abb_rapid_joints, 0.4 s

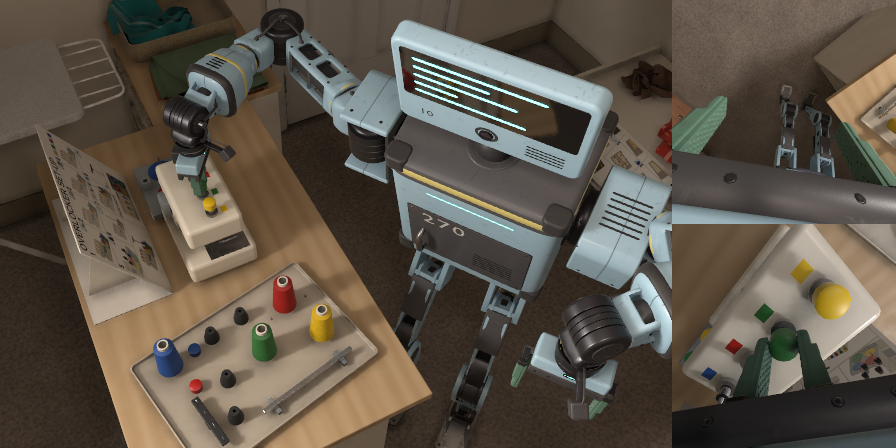R joints 99 120 -82 119 -86 88 66, 210 -592 239, 1 -1 -100, 92 39 0, 27. L joints -6 136 42 115 -49 79 -128, 389 254 406, 1 -1 -100, 7 -100 1, 110. Torso joints 469. Base. Camera 961 176 1430, -54 -30 -79, -50 87 1
T_ROB_R: MoveAbsJ [99.0,119.9,-81.6,118.6,-86.2,87.7,66.3], vmax, fine, tool0;
T_ROB_R: g_MoveTo 26.7;
T_ROB_L: MoveAbsJ [-6.1,136.1,41.7,115.4,-49.2,78.9,-128.1], vmax, fine, tool0;
T_ROB_L: g_MoveTo 110.0;
Set_torso [469.0];
Set_base [0.0,0.0,0.0];

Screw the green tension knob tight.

T_ROB_R: MoveAbsJ [97.8,120.2,-80.7,118.7,-85.6,87.3,117.6], vmax, fine, tool0;
T_ROB_R: g_MoveTo 18.9;
T_ROB_L: MoveAbsJ [-5.8,136.0,41.8,115.4,-49.1,79.1,-128.1], vmax, fine, tool0;
Set_torso [468.1];
